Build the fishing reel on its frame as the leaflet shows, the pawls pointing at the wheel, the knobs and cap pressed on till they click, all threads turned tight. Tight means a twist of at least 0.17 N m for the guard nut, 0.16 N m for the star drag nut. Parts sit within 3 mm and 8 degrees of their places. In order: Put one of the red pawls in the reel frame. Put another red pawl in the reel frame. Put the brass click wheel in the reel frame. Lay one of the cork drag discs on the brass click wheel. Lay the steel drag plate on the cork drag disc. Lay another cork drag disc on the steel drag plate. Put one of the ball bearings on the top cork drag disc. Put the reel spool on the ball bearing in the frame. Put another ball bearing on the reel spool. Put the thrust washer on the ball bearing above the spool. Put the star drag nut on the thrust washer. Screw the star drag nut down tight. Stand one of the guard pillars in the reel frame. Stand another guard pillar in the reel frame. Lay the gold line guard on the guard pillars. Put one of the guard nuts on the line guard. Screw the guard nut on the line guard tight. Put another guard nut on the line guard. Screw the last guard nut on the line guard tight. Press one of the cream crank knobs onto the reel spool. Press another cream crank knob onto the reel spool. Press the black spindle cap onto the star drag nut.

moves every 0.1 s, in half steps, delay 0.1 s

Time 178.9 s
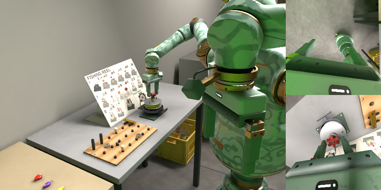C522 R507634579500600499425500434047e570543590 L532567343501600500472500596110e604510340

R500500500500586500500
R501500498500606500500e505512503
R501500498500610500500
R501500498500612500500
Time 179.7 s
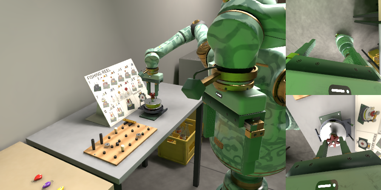C522 R508634579500600500423500564037e571546591 L532567343501600500472500596110e604509340

R500500500499610502500
R500500500499610502500
R500500500499610502500e506514501
R500500500500610500500
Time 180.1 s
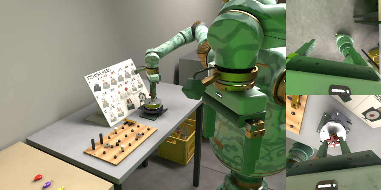C522 R508634579500600500493500600037e572548591 L532567343501600500472500596110e604510340

R500500500499610502500
R500500500499610502500e508516502
R500500500499612502500
R500500500499612502500
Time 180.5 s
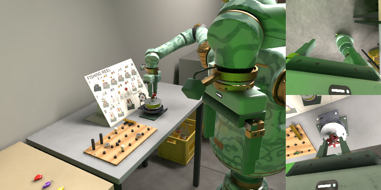C522 R508634579500600500567500574037e573551592 L532566343501600500472500596110e604509340

R500500500499610502500e504514500
R500500500499610502500
R500500500499610502500
R500500500499610502500e509518501
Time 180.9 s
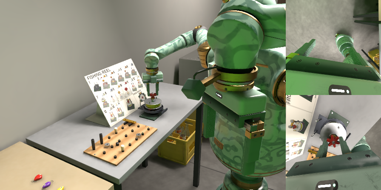C522 R508634579501600500600499503037e574554592 L532567343501600500472500596110e604510340

R500500500499610502500
R500500500499610502500
R500502500501610503500e509516501
R501502498501612503500
